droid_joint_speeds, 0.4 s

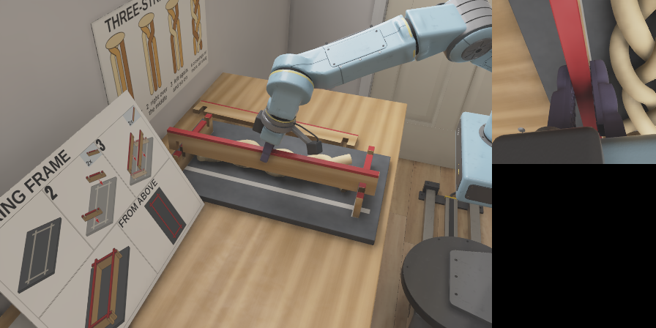R joints -54 57 -32 61 3 67 9, 613 420 114, 24 -1 -97, -1 -100 1, 13. Torso joints 498. Base. Camera 389 1152 687, 27 -74 -62, -94 -35 0

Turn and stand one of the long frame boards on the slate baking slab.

[0.01, 0.05, 0.02, 0.03, 0.04, -0.10, 0.03, 1.00, 0.000, 0.000, 0.000, 0.000]
